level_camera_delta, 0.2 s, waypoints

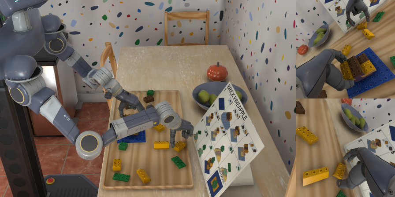R 115 943 1152, 1 100 0, 67 0 74, 66, tips 15 6 125, 24 87 125, 6 87 125, -10 41 66, -22 39 60. L -95 926 1298, 0 100 -3, -100 0 -4, 57, tips 15 -10 124, 24 -82 125, 6 -82 125, -10 -43 56, -22 -41 51. Base. Camera 1734, -1 54 84, 100 2 0

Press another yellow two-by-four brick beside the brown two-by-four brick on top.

R501501500500500500501t500500500i500501500m500501500r500500499l501500500 L499506500501500502486t504456488i498523496m500520495r500500500l500500500 B500500500
